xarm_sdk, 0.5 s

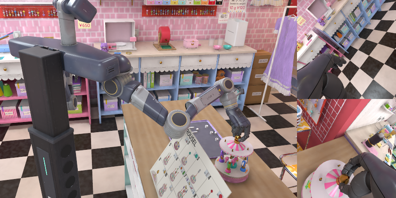R 341 -685 203, 1 0 -100, -39 -92 -1, 19, tips 15 29 124, 23 62 125, 6 63 126, -10 43 56, -22 42 51. L 411 368 218, 0 0 -100, -92 -39 1, 96, tips 15 12 123, 21 -106 124, 4 -106 125, -13 -107 122, -28 -104 102. Base. Camera -703 -842 858, 77 47 -44, 53 -85 3
right.set_servo_cartesian([340.8, -685.4, 203.0, -179.7, -0.2, -23.2])
right.set_gripper_position(168)
right.move_thumb(15.1, 28.9, 124.3)
right.move_index(23.4, 62.4, 124.8)
right.move_middle(6.1, 63.2, 125.5)
right.move_ring(-10.4, 43.1, 55.7)
right.move_little(-22.0, 41.6, 51.1)
left.set_servo_cartesian([410.7, 367.8, 218.1, 179.7, -0.1, -66.9])
left.set_gripper_position(850)
left.move_thumb(15.0, 12.0, 123.1)
left.move_index(21.1, -105.7, 124.2)
left.move_middle(4.0, -106.2, 125.3)
left.move_ring(-12.6, -106.9, 121.5)
left.move_little(-28.2, -104.4, 102.2)
base.move(0.0, 0.0, 0.0)

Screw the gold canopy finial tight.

right.set_servo_cartesian([340.6, -684.6, 203.0, -180.1, 0.2, -76.5])
right.set_gripper_position(35)
right.move_thumb(15.9, 39.8, 121.8)
right.move_index(22.7, 57.8, 123.7)
right.move_middle(5.7, 57.5, 123.4)
right.move_ring(-10.7, 43.5, 55.4)
right.move_little(-21.6, 41.5, 51.1)
left.set_servo_cartesian([410.6, 368.1, 218.4, 179.7, -0.1, -66.9])
